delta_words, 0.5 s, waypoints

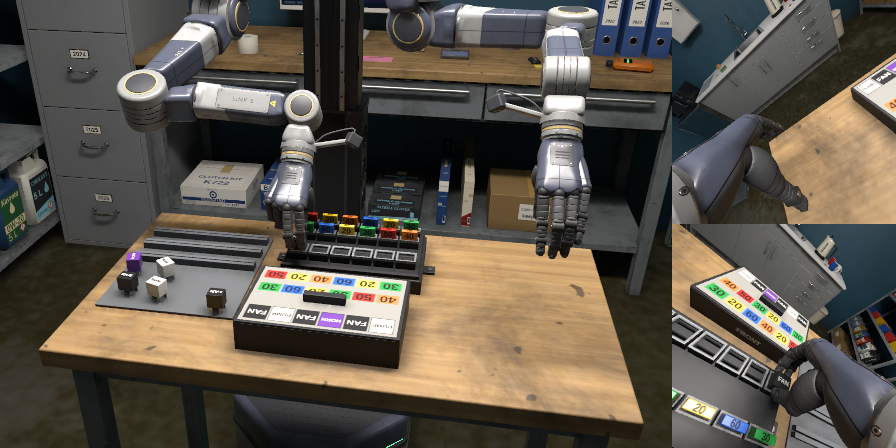R -68 611 1114, 0 100 -2, -20 -2 -98, 18, tips 17 30 124, 25 63 125, 7 63 125, -10 43 56, -22 42 51. L 318 496 935, -1 100 1, 17 0 98, 96, tips 15 12 123, 21 -106 124, 4 -106 125, -13 -107 122, -28 -104 102. Base. Camera 1566, 0 46 89, 100 0 0

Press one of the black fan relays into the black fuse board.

R left 30 up 30 tipaway 0 open 27t498485500i498515500m498515500r500499503l500499503 L up 1 away 1 B500500500
